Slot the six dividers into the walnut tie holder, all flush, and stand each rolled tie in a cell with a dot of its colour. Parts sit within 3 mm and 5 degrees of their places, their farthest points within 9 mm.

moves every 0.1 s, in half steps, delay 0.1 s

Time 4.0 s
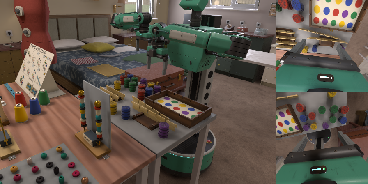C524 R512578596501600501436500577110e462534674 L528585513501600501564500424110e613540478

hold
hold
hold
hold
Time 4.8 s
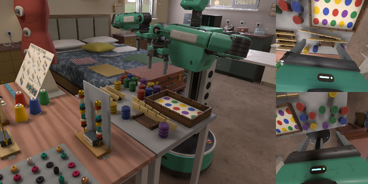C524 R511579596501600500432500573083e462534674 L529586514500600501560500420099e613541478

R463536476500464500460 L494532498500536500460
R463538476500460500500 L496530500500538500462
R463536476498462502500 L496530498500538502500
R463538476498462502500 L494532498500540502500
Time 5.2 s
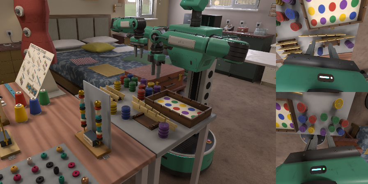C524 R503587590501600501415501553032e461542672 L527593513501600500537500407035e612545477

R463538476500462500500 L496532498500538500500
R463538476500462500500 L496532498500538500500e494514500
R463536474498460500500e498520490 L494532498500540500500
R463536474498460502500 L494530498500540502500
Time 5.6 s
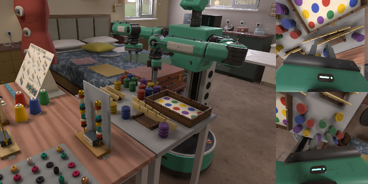C524 R495595585501600501405501531032e460548670 L526599513501600501513501401032e611549477

R463536476500462502500 L496530500500538500500
R463538476500462500500 L496532498500538500500
R463538476500462500500 L494532498498538500500
R463538476498462502500 L494532498498538502500
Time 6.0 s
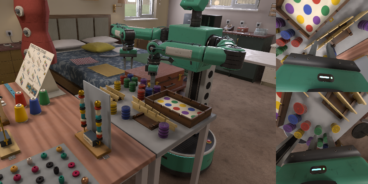C524 R486604579501600500400501499032e459552668 L524607512500600501480501402032e610553477

R463536476498462502500 L496532500500538502500
R463536476500460500500 L496530498500540500500
R463536474500460500500 L494530498500540500500e492510502
R463538476498462500500e501516476 L494532498500538500500
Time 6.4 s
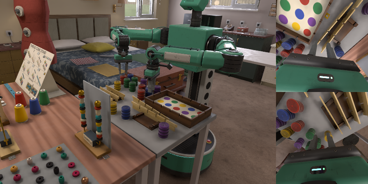C524 R478612573501600501404501471032e459557665 L523614511500600500453500412032e609557477

R463536476498462502500e499510478 L496532498500538500500
R463536476498462502500 L496532500500538500500
R465538475500462500500 L496532498500538502500
R465534475500466500500 L494530498500534502500
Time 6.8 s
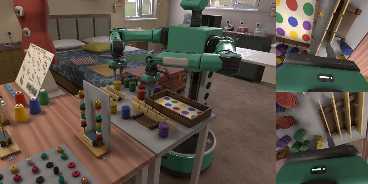C524 R471620568501600500414501448032e459560661 L521621511501600500433501426032e608559477

R469528479500472502500 L496528498500528500500
R483516489498484502500 L498518500500516500500
hold
R502498502
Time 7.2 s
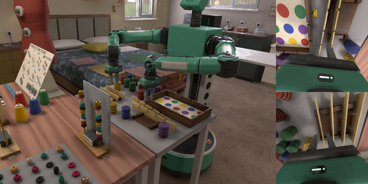C524 R465626564501600500427501432032e460563657 L520627510500600501419501441032e607563478

hold
hold
hold
R502496502 L502496502
hold
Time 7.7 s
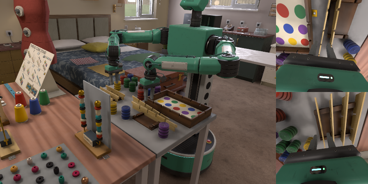C524 R465626564501600500426500432032e460563657 L520627510500600501419500441032e607563478

hold
hold
L506522496498500500500
L508546492
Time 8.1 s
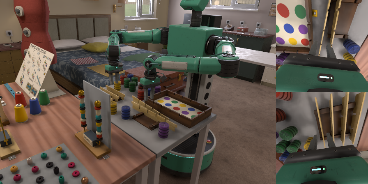C524 R465626564501600500426500432032e460563657 L520626510500600501419500441032e607562478

L506562494
L504562498
L502548502
L502530502
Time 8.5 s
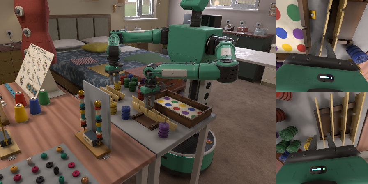C524 R465626564501600500426500432032e460563657 L521638509500600500419500441032e607568478

L500512502
hold
L502500502500500500468
hold
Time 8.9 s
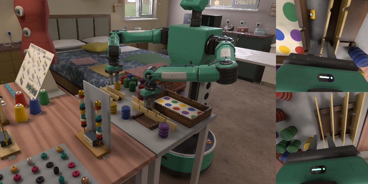C524 R465626564501600500426500432032e460563657 L521642509500600500419500441032e607571478

hold
hold
L500492500
L500470500e494482500
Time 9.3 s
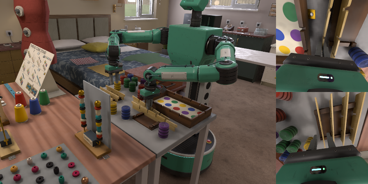C524 R465626564501600500426500432032e460563657 L521642509500600500419500441004e607571478

L502440500
L504412502
L512402505502498500500
L543420514502494502500
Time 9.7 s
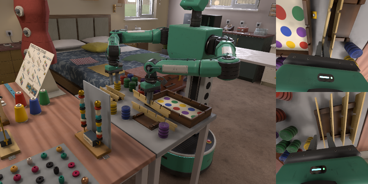C524 R465626564501600500426500432032e460563657 L521629509500600500419500441004e608565477

L577450525502494502500e561474481
L599478530502494502500
L608492533502494500500
L610500535504494500500
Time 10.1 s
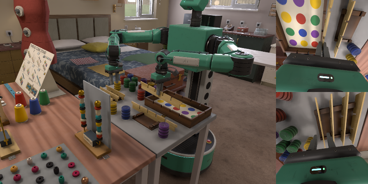C524 R465626564501600500426500432032e460563657 L534619513498600501422499438004e620559474

L608502533504494500500
L603512532502494500500e582506494
L599520532502494500500e578508499
L579522527502494500500e562512501
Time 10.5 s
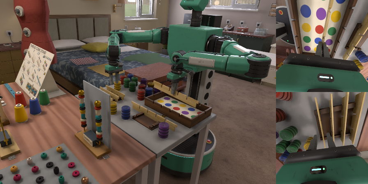C524 R465626564501600500426500432032e460563657 L559621521497600502425499434004e638561472

L557520520502496500500e546512502
L530512511502498500500e528506501
L510502506
hold
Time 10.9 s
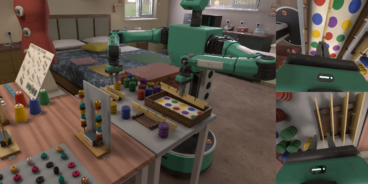C524 R465626564501600500426500432032e460563657 L569625525497600504426500432004e649562473

hold
L500514502
L500530502
L500536502
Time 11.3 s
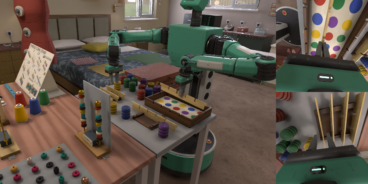C524 R465626564501600500426500432032e460563657 L569627525497600504427500432004e649563473

L500530500
L504522498
L508514496
L508514496498500498500
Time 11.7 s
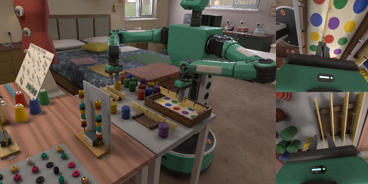C524 R465626564501600500426500432032e460563657 L569632525497600504427500432004e649566473

L504518500496500496500
L500524502496500496500
L498526504496500496500
L498522504496500496500
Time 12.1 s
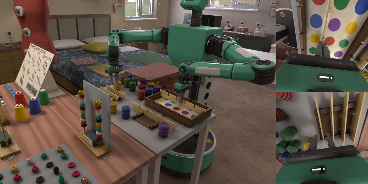C524 R465626564501600500426500432032e460563657 L570637524499600501427500432004e647568473

L500518504498500498513
hold
hold
hold
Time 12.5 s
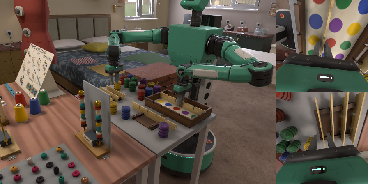C524 R465626564501600500426500432032e460563657 L570640525501600500427501432017e644570473

L500490500
L500452500e500476498
L500416502e504460496
L500428502e506466496
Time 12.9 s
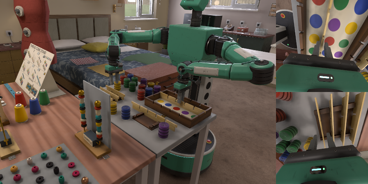C524 R465626564501600500426500432032e460563657 L569634524501600500427500432017e645567473

L502464502500500500483
L502494500
L500508500
L500520502
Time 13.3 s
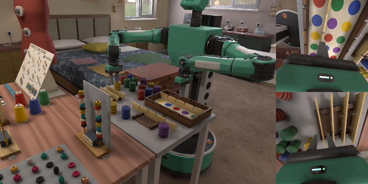C524 R465626564501600500426500432032e460563657 L569627524500600500427500432000e646563473

L502528504
L502532502
L502532502
L502530502
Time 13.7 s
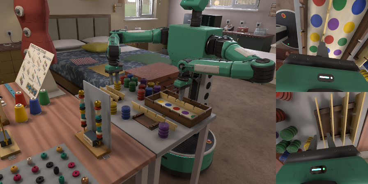C524 R465626564501600500426500432032e460563657 L569633524500600500427500432000e645566473

L500532502
L502534502
hold
hold
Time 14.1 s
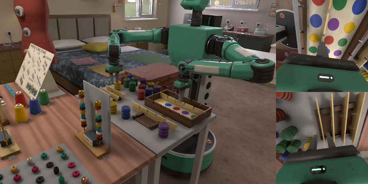C524 R465626564501600499426500432032e460563657 L569634524500600499427499432000e645567473

hold
L502498502
L498466498502500498532
L473446481e488468497
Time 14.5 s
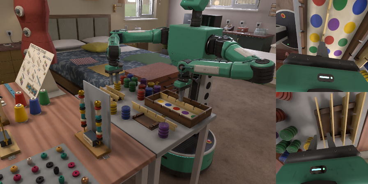C524 R465627564501600500426500432032e460564657 L569633524501600500427500432000e645567473

R504494504500500500500 L450446464
R502496504 L432468451
L421488443
L417498440
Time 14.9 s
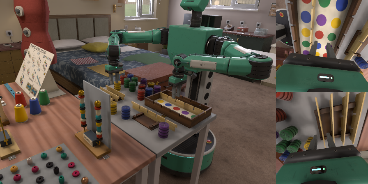C524 R465626564501600500426501432032e460564657 L558625516501600500427501432032e640562472

L415500438
L417498440e444496504
L419498439e442496506
L421498441e442502508
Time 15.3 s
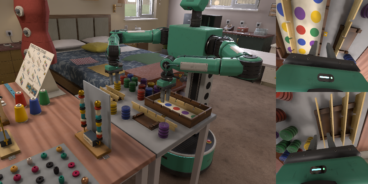C524 R465626564501600500426501432032e460563657 L542625504501600501427501432032e629562473

L426500445e440504511
L438500455e450500510
L455500468
L477498485
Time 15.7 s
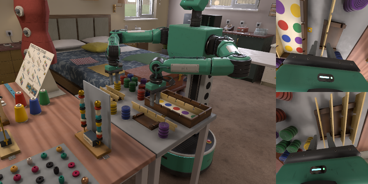C524 R465626564501600500426501432032e460563657 L526625491501600501427501432032e618562475

L494498496
hold
hold
hold
L502522500
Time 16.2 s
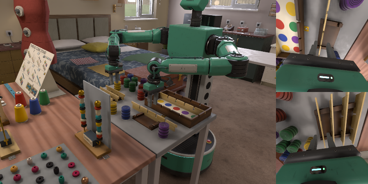C524 R465626564501600500426501432032e460563657 L524625490501600500427500432032e615562475

L504546500500500502500
L502562502
L502562502
L500550502
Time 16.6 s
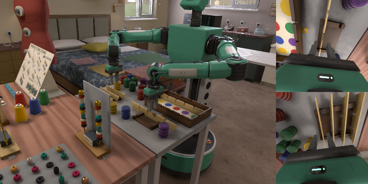C524 R465626564501600500426501432032e460563657 L524633489500600500427500432032e616566475

L502530502
L502512502
hold
hold
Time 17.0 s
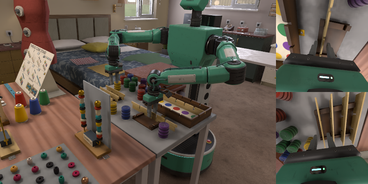C524 R465626564501600500426501432032e460563657 L524641490500600500427500432032e615570476

L500498500500500500468
hold
hold
hold
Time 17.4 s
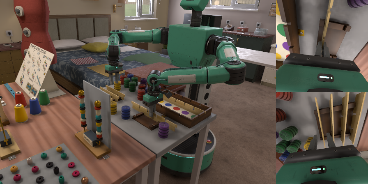C524 R465626564501600500426501432032e460563657 L524641489500600500427500432004e615570476

L502492502
L502470502e498480498
L502440502
L504412504
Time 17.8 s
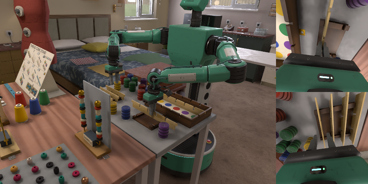C524 R465626564501600500426501432032e460563657 L524639489500600500427500432004e615568476

L513400511
L543426532502500502500
L574460553e562482487
L591486562504500502500
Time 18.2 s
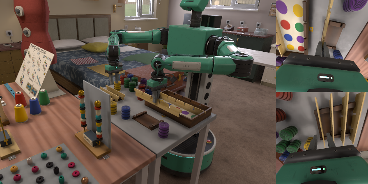C524 R465626564501600500426501432032e460564657 L530621494499600501427500432004e620561474

L595498566504500502500
L591514564
L583520560502500502500
L568522551504500502500e546510500
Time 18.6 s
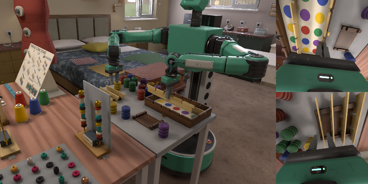C524 R465626564501600500426501432032e460563657 L549621507497600502427499432004e635561473

L552520538e532504501
L527510521
L510504510
hold
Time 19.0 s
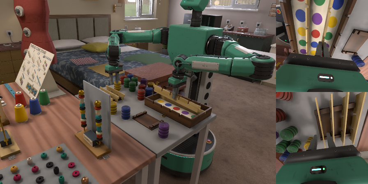C524 R465626564501600500426501432032e460563657 L557624514496600504427500432004e643562473

hold
R500520504 L500514502
R498544504 L502530502
R498562504 L502536500
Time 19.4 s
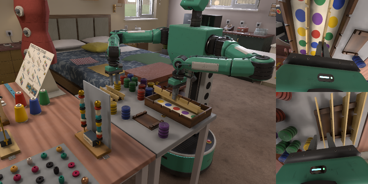C524 R465629564501600500426501432032e460564657 L558627514496600504427500432004e643562473

R500562502 L502530500
R502546502e502516496 L504522498
R502528502500500500468e502508494 L508514496
L508514496498500498500
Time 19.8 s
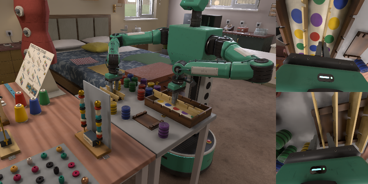C524 R465641565501600500426501432032e460570656 L558633513496600504427500432004e643566473

R500502500 L504518500496500496500
L500524502496500494500
L498526504496500494500
L498522504
